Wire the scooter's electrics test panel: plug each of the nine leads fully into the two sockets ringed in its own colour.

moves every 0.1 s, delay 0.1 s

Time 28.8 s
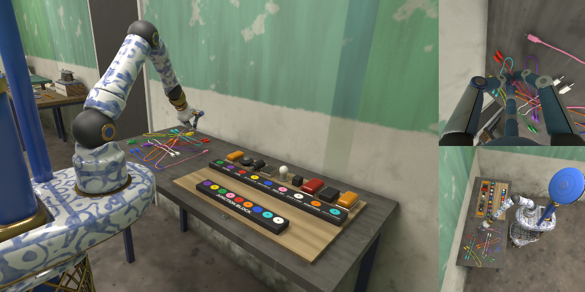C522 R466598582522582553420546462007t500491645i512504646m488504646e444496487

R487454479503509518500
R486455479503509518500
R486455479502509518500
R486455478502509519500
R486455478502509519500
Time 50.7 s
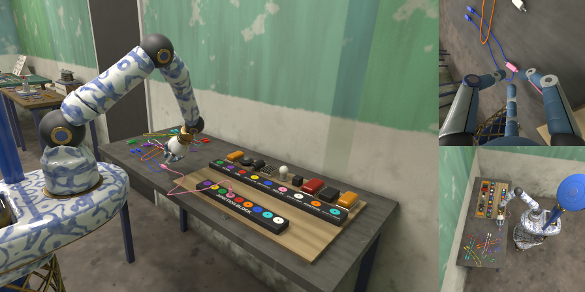C522 R446623531450576541559565452024t500480647i517510647m483510646e456508465

R498499495500494500500
R498504495500495499500
hold
R499501498
hold
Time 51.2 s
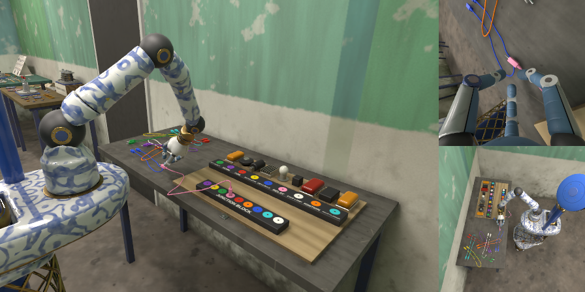C522 R445623529448577537563564456024t500480647i517510647m483510646e456508465

hold
R496504505
R492509510499501501500
R490512512
R490512511500501500500
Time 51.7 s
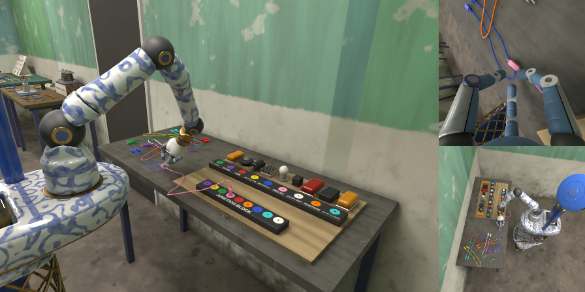C522 R443626531447577537562564455024t500480647i517510647m483510646e457509467

R490512511
R490511510
R493510507500501500500
R497507503
R499505501
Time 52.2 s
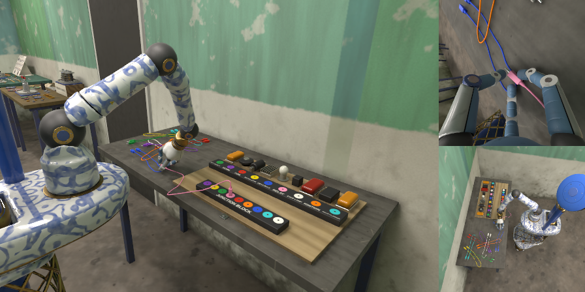C522 R438632536448577537562564455024t500480647i517510647m483510646e458514471

R499503501
hold
Rm500501501
hold
Ri500502501
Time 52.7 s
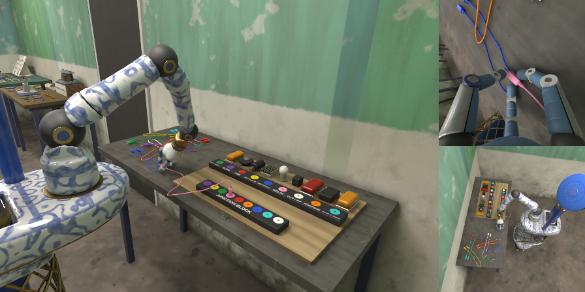C522 R438632536448577538562564454023t500480647i517509646m483509646e458515472

Rm499502501
Rt500503500i498500501m502500501
R498503501500501500500t500505500i496498501m504499501
R498504501500502500500t500505500i495498500
R498504501t500506500i495499500m505499500
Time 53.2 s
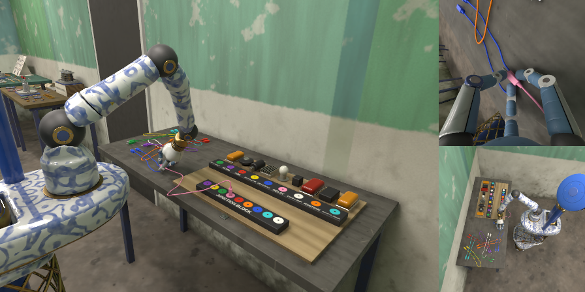C522 R438633536448577538561564454017t500483647i514506647m485507646e458515472

R498504501t500501499i499501500m505499500
R499505501t500504498i496500499m504500499
Rt500508496i491497496m508497496
Rt500510496i490497496m509498496
Rt500511496i489497496m510497496
